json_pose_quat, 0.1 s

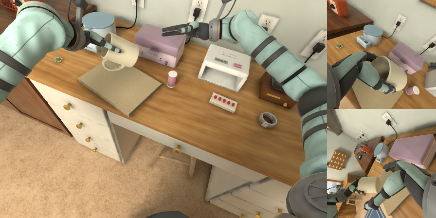R 624 -271 986, 0 100 0, 86 0 -51, 81, tips 13 -17 100, 18 95 101, 4 96 102. L 659 -98 938, -9 -84 -53, -92 -14 38, 72, tips 11 3 104, 18 -82 104, 3 -82 105. Camera 197 -36 1254, 50 -30 -81, -39 -92 10
{"right": {"position": [0.624, -0.271, 0.986], "rotation": [0.613, -0.614, -0.351, -0.352], "gripper": 0.081, "thumb": [0.013, -0.017, 0.100], "index": [0.018, 0.095, 0.101], "middle": [0.004, 0.096, 0.102]}, "left": {"position": [0.659, -0.098, 0.938], "rotation": [0.423, 0.719, -0.501, 0.232], "gripper": 0.072, "thumb": [0.011, 0.003, 0.104], "index": [0.018, -0.082, 0.104], "middle": [0.003, -0.082, 0.105]}}

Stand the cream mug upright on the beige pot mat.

{"right": {"position": [0.623, -0.273, 0.987], "thumb": [0.012, -0.017, 0.100], "middle": [0.004, 0.096, 0.103]}, "left": {"position": [0.661, -0.100, 0.931], "rotation": [0.369, 0.718, -0.552, 0.207], "gripper": 0.057, "thumb": [0.015, -0.030, 0.103], "index": [0.016, -0.057, 0.104], "middle": [0.003, -0.067, 0.104]}}
